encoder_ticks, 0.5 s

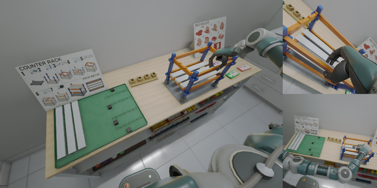R joints 68 85 -66 64 105 -61 -37, 490 -622 1106, -5 -4 -100, 98 17 -5, 25, tips 16 26 124, 23 66 125, 7 66 125, -10 41 60, -22 40 55. Torso joints 817. Base. Head -19 52. Camera 124 -32 1531, 58 -20 -79, -32 -95 0
2816,3017,1299,2774,3244,1352,1631,25,16,26,124,23,66,125,7,66,125,-10,41,60,-22,40,55,817,0,0,2048,1832,2638

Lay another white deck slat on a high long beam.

2845,3015,1322,2773,3216,1307,1645,25,15,26,124,23,66,125,7,67,125,-10,39,64,-21,39,59,817,0,0,2048,1832,2638
